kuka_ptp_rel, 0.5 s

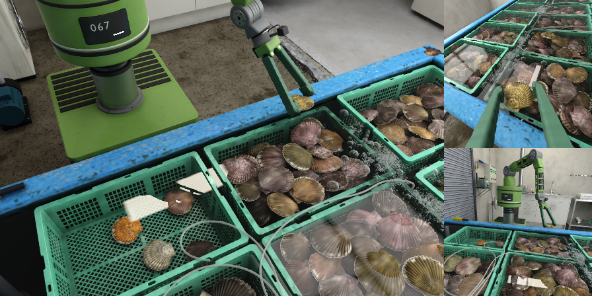R joints -49 68 102 -155 34 -7, 594 488 497, 60 33 -73, 49 -87 1, 87. Torso joints 40. Camera 1275 -131 1222, -61 30 -73, 45 90 0

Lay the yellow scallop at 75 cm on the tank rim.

PTP_REL {A1 -7.95, A2 2.93, A3 0.49, A4 2.53, A5 3.49, A6 1.35}
GRIP(84.3)
